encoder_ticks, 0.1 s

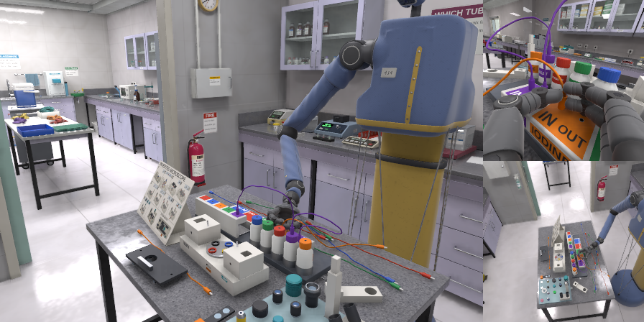R joints -1 45 -48 99 27 9 120, 685 -211 88, 89 44 -4, 45 -89 10, 1, tips 0 -13 159, 15 8 159, -15 13 160. Torso joints 918. Base. Camera 1671 472 690, -71 -65 -27, -67 74 -1
2033,2555,1499,3180,2352,2146,3418,1,0,-13,159,15,8,159,-15,13,160,918,0,0,2048

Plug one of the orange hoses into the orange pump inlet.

2031,2554,1498,3172,2352,2151,3419,0,0,1,151,15,1,155,-15,0,154,917,0,0,2048
